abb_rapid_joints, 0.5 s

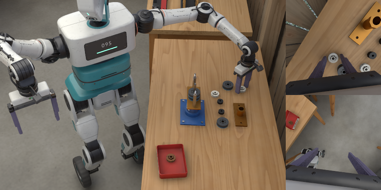R joints -31 138 40 66 127 -104 10, 472 -407 1193, 0 0 -100, 0 -100 0, 128. L joints 77 83 -90 71 -87 78 1, 390 628 834, 0 0 -100, 23 -97 0, 58. Torso joints 346. Camera 1532 -491 2301, -64 31 -70, 45 89 -2
T_ROB_R: MoveAbsJ [-30.9,137.8,40.4,65.8,127.3,-104.1,9.7], vmax, fine, tool0;
T_ROB_R: g_MoveTo 128.0;
T_ROB_L: MoveAbsJ [76.9,82.7,-89.6,70.8,-87.5,77.5,1.3], vmax, fine, tool0;
T_ROB_L: g_MoveTo 57.7;
Set_torso [345.7];

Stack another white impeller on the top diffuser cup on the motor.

T_ROB_L: MoveAbsJ [76.9,82.7,-89.6,70.9,-87.5,77.5,1.3], vmax, fine, tool0;
T_ROB_L: g_MoveTo 35.7;
